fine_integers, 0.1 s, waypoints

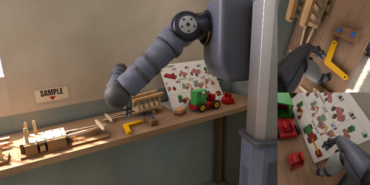R 631 -212 137, 0 0 -100, 51 86 0, 67, tips 15 5 125, 24 88 125, 6 88 126, -10 40 66, -22 39 59. L 330 452 75, -46 10 -88, -87 18 47, 52, tips 15 -13 124, 24 -80 126, 6 -80 125, -10 -41 66, -21 -39 59. Base. Camera -732 455 443, 97 -6 -24, -8 -99 -7
63148,-21202,13738,-8347,-30267,-21,6729,1457,538,12461,2370,8773,12550,635,8762,12551,-984,3989,6604,-2152,3911,5913,33048,45249,7514,17627,-21625,-5397,5169,1548,-1326,12422,2402,-7988,12557,623,-8003,12513,-1023,-4073,6565,-2130,-3946,5916,0,0,0

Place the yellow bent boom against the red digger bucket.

63137,-21227,13727,-8594,-30198,-20,6741,1470,491,12454,2367,8792,12549,632,8781,12553,-990,3999,6559,-2119,3871,5884,32769,45349,7708,15923,-22876,-5214,5153,1540,-1255,12437,2367,-8046,12522,625,-8028,12510,-1028,-4069,6533,-2094,-3949,5921,-1,1,-3
